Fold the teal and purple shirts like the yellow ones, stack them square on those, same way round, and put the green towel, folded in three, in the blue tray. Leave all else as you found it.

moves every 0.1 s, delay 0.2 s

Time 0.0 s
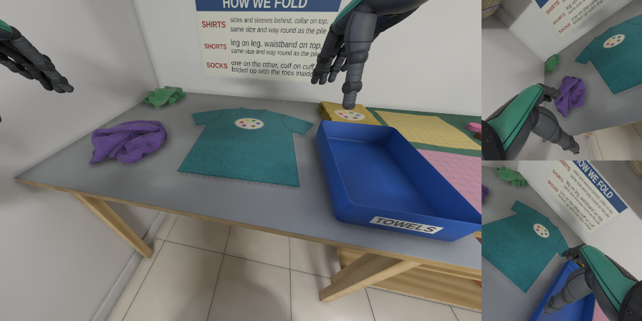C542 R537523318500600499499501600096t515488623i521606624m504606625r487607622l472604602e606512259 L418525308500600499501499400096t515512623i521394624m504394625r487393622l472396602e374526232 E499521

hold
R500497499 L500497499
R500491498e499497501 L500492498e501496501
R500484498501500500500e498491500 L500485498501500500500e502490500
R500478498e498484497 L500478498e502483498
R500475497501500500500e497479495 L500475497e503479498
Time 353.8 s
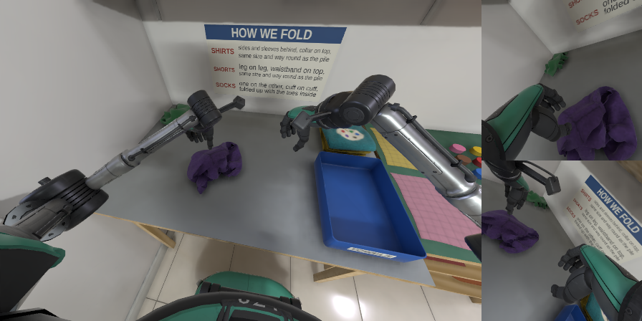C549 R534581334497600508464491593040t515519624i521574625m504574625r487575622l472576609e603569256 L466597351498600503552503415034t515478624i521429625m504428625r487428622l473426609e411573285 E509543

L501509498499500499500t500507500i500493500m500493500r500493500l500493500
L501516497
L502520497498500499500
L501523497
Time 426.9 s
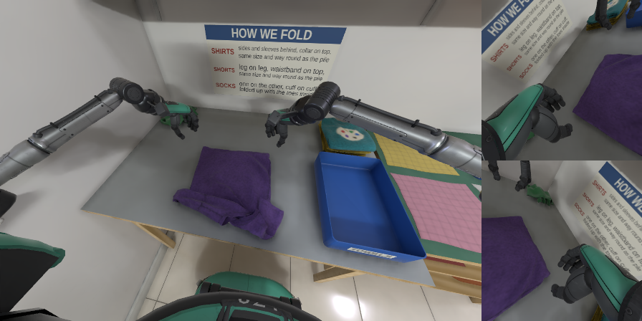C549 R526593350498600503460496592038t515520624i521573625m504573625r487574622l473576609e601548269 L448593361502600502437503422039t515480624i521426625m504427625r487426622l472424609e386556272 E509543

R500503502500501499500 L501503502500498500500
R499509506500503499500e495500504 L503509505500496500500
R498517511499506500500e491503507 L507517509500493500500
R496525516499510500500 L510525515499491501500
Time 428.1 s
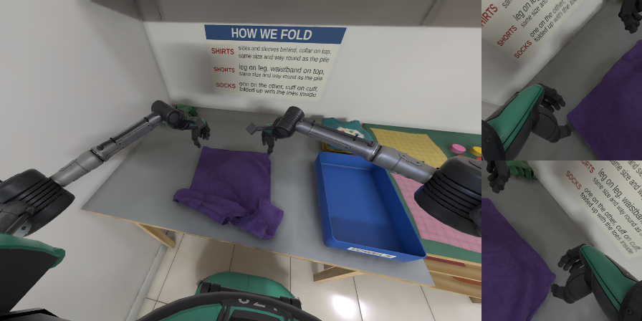C549 R523619363500600499491501600038t515520624i521573625m504573625r487574622l473576609e583559277 L456619373500600499464499407039t515480624i521426625m504427625r487426622l472424609e402569281 E509543

R499518501 L501518501501499500500
R500509499 L500508500
hold
Lt500499500
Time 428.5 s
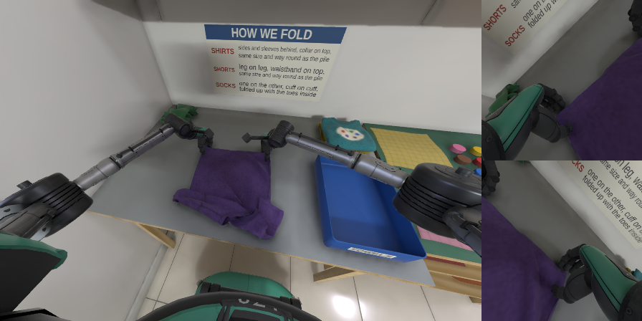C549 R522628364500600498497502600038t514520624i521573625m504573625r487574622l473576609e580562278 L457628375500600498468498405039t515481624i521426625m504427625r487426622l472424609e405571281 E509543

R500502500 L500503500
Rt501501500i500498500m500498500r500498500l500498500 Lt500498500i500502500m500502500r500502500l500503500
Rt501504500i500495500m500496500r500495500l500495500 Lt500495500i500504500m500505500r500505500l500506500
Rm500496500r500495500l500495500 Li500504500
Ri500495500m500496500r500495500l500495500 Li500504500m500505500r500505500l500505500
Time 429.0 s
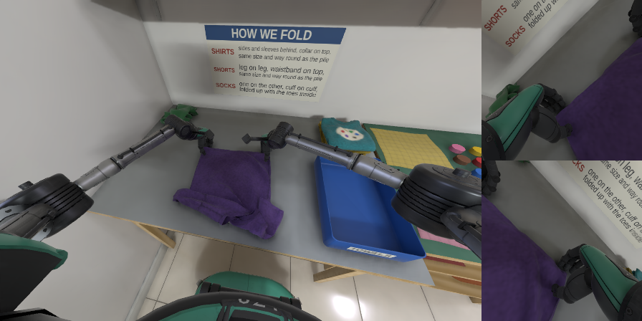C549 R522629364500600498497502600036t515521624i521572625m504572625r487573622l473575609e580562278 L457628375499600499468499405037t515480624i521427625m504428625r487427622l472426609e405572282 E509543

Rt500504500i500495500m500496500r500495500l500495500 L499503500t501496500i500504500m500505500r500505500l500505500
Ri500495500m500496500r500495500l500495500 Lt501496500i500504500m500505500r500505500l500505500
Ri500495500m500496500r500495500l500495500 Lt501495500i500504500m500505500r500505500l500505500
Rt501504500i500495500m500496500r500495500l500495500 Lt500495500i500504500m500505500r500505500l500505500
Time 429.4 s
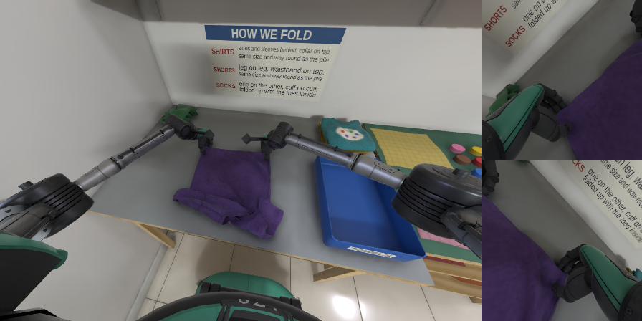C549 R522628364500600498497502600028t515523624i521566625m504567625r487566622l473568609e580562278 L457628375499600499468498405029t515477624i521433625m504434625r487434622l472433609e405572282 E509543

Rt501505500i500495500m500496500r500495500l500495500 Lt500494500i500504500m500505500r500505500l500505500
Ri500495500m500496500r500495500l500495500 Lt500494500i500504500m500505500r500505500l500505500
Rt500505500i500495500m500496500r500495500l500495500 Lt501493500i500504500m500505500r500505500l500505500
Rt500506500i500494500m500496500r500495500l500495500 Lt501493500i500504500m500505500r500505500l500505500
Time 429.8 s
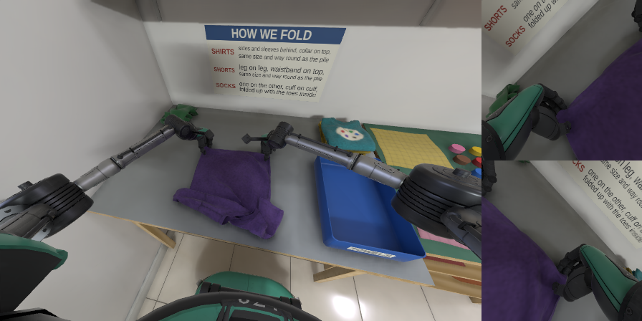C549 R522628364500600498497502600020t515526624i521560626m504562625r487560622l472562609e580562278 L457628375499600499468498405020t514474625i521437625m504441625r487440622l472439609e405572282 E509543

Rt500506500i500494500m500496500r500495500l500495500 Lt501493500i500505500m500505500r500505500l500505500
Rt500506500i500494500m500495500r500494500l500495500 Lt501492499i500505500m500505500r500505500l500505500
Rt501507500i500494499m500495500r500494500l500495500 Lt500492499i500505500m500506500r500505500l500505500
Rt501507499i500494498m500495500r500494500l500495500 Lt500492499i500505500m500506500r500505500l500505500
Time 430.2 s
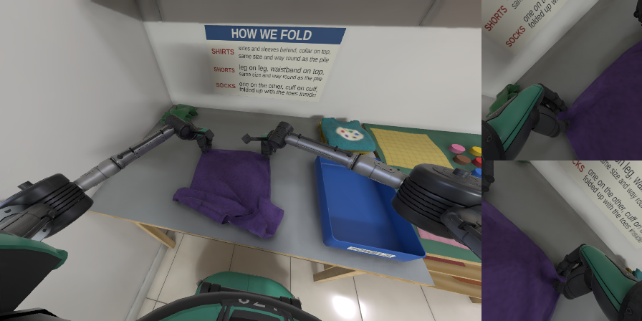C549 R522628364500600498497502600010t514530625i521553626m504557625r487554622l472556609e580562278 L457628375499600499468499405009t515469625i521442625m504447626r487446622l472445609e405572282 E509543

Rt501508499m500495500l500496500 Lt500498500i500506500r500505500
Rt500503499m500495500 Li500506499
R501503501m500494500 Li500508498
Rt501509498i499498499m500498499 Lt502485495i499508497m501505497
